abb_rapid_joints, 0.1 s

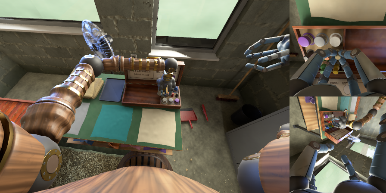R joints 69 57 -37 87 107 -115 -22, 609 -503 1243, 17 81 -56, 67 33 67, 40, tips 0 -30 179, 146 0 157, 0 30 179, -146 0 157. L joints 13 73 -97 94 72 -84 38, 598 -112 904, 0 -1 -100, -70 71 -1, 14, tips 0 17 179, 16 0 179, 0 -16 179, -17 0 179. Torso joints 398. Camera 105 -1 1628, 53 4 -85, 7 -100 0
T_ROB_R: MoveAbsJ [69.0,57.4,-36.7,87.1,106.6,-115.1,-21.5], vmax, fine, tool0;
T_ROB_R: g_MoveTo 40.5;
T_ROB_R: Set_thumb [0.0,-30.1,178.9];
T_ROB_R: Set_index [145.8,0.0,157.5];
T_ROB_R: Set_middle [-0.3,30.0,178.6];
T_ROB_R: Set_ring [-145.8,0.0,157.3];
T_ROB_L: MoveAbsJ [12.9,72.9,-96.7,94.0,72.2,-84.2,37.6], vmax, fine, tool0;
T_ROB_L: g_MoveTo 14.0;
T_ROB_L: Set_thumb [0.0,17.2,179.3];
T_ROB_L: Set_index [16.5,0.0,179.1];
T_ROB_L: Set_middle [0.1,-16.4,179.3];
T_ROB_L: Set_ring [-17.3,-0.2,179.4];
Set_torso [397.8];

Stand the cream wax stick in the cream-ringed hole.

T_ROB_R: g_MoveTo 40.2;
T_ROB_R: Set_index [145.5,0.0,158.1];
T_ROB_R: Set_middle [-0.3,29.8,178.6];
T_ROB_R: Set_ring [-145.6,0.0,157.5];
T_ROB_L: MoveAbsJ [12.9,72.8,-96.7,94.0,72.2,-84.2,37.5], vmax, fine, tool0;
T_ROB_L: g_MoveTo 15.9;
T_ROB_L: Set_thumb [0.0,17.9,178.7];
T_ROB_L: Set_index [17.2,0.3,178.7];
T_ROB_L: Set_middle [0.1,-18.0,178.8];
T_ROB_L: Set_ring [-17.8,-0.1,179.0];
